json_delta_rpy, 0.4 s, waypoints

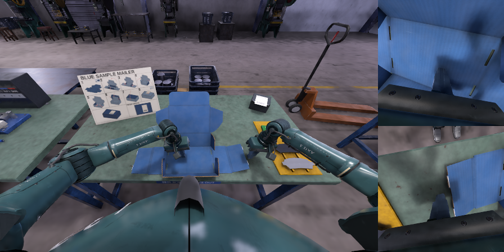R 439 -305 30, 0 17 -99, -2 99 16, 0. L 454 31 15, 1 -26 -96, 1 96 -26, 0. Base. Head 0 46. Camera 107 0 586, 70 0 -72, 0 -100 0

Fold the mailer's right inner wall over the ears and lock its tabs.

{"right": {"position": {"x": 0.9, "y": -4.0, "z": -8.7}, "rotation": {"roll": 0.8, "pitch": 0.1, "yaw": -0.1}}, "left": {"position": {"x": -0.6, "y": -0.4, "z": -12.7}, "rotation": {"roll": 0.1, "pitch": 0.2, "yaw": 0.1}}}
